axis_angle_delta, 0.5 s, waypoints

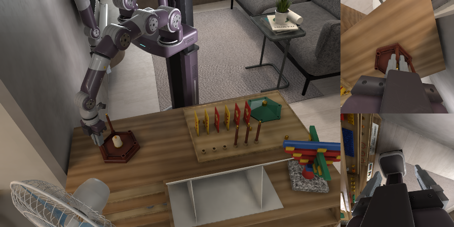R 329 -117 170, 0 -1 -100, 0 -100 1, 94. L 612 334 141, 8 3 -100, 35 -94 -1, 11. Base. Camera 769 1152 996, -40 -60 -70, -77 63 -10

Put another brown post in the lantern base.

right position: 0.0 0.0 0.0
left position: 0.0 0.0 -1.2; rotation: -0.50 0.86 -0.11 0.2; gripper: 3.2
base: 0.0 0.0 0.0
